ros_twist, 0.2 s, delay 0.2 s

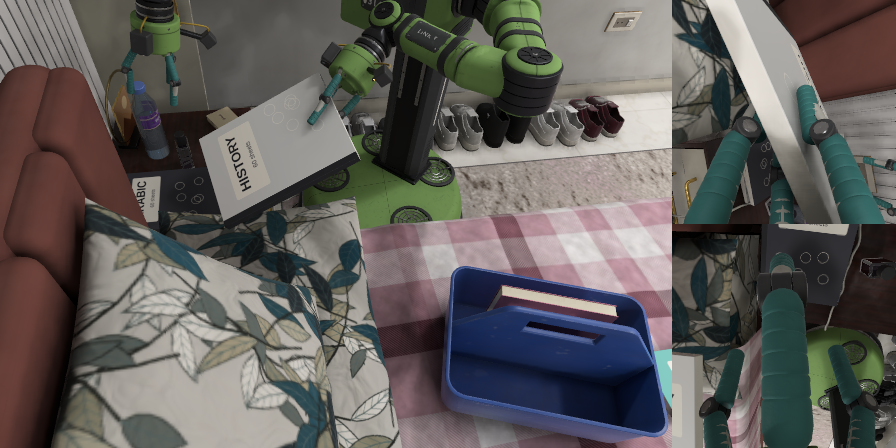R 584 -241 379, 24 -1 -97, -12 -99 -2, 85. L 497 79 414, 90 -3 -43, 42 -14 90, 22. Camera 1043 480 1016, -51 -32 -80, -58 81 5

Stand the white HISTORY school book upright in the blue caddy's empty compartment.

right_twist: {linear: {x: 0.000, y: 0.000, z: 0.000}, angular: {x: 0.00, y: 0.00, z: 0.00}}
right_gripper: {position: 0.085}
left_twist: {linear: {x: 0.021, y: 0.224, z: 0.088}, angular: {x: 0.17, y: 0.39, z: 0.29}}
left_gripper: {position: 0.000}
